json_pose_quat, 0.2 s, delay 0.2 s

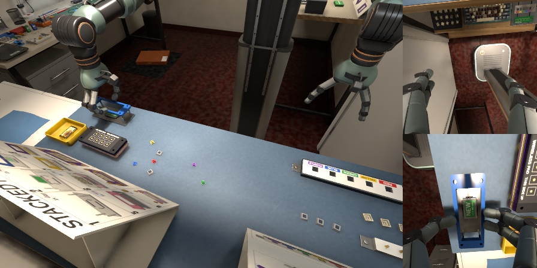R 390 -413 47, 1 -1 -100, 100 -1 1, 43, tips 0 -31 130, 12 29 130, -12 29 130. L 173 263 62, -1 -1 -100, -13 -99 1, 126, tips 0 75 145, 12 -74 147, -12 -74 147. Base. Camera 749 74 471, -61 -27 -75, -37 93 -3
{"right": {"position": [0.390, -0.413, 0.047], "rotation": [0.007, 0.712, 0.703, 0.003], "gripper": 0.043, "thumb": [0.000, -0.031, 0.130], "index": [0.012, 0.029, 0.130], "middle": [-0.012, 0.029, 0.130]}, "left": {"position": [0.173, 0.263, 0.062], "rotation": [0.003, 0.998, -0.066, -0.003], "gripper": 0.126, "thumb": [0.000, 0.075, 0.145], "index": [0.012, -0.074, 0.147], "middle": [-0.012, -0.074, 0.147]}, "base": [0.000, 0.000, 0.000]}

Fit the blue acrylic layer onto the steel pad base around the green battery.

{"right": {"position": [0.390, -0.413, 0.043], "gripper": 0.028, "thumb": [0.000, -0.026, 0.128], "index": [0.012, 0.025, 0.129], "middle": [-0.012, 0.025, 0.129]}}
